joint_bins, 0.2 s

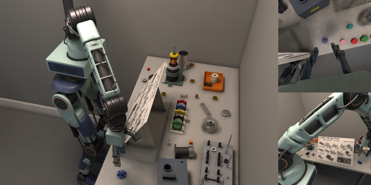R joints 56 52 8 76 -7 53 -50, 409 -469 135, 0 0 -100, 6 -100 0, 56. Torso joints 427. Base. Camera 697 -1123 1109, -22 71 -66, 95 30 0

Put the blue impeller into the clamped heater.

127 143 126 127 127 114 129 103 128 128 128 128
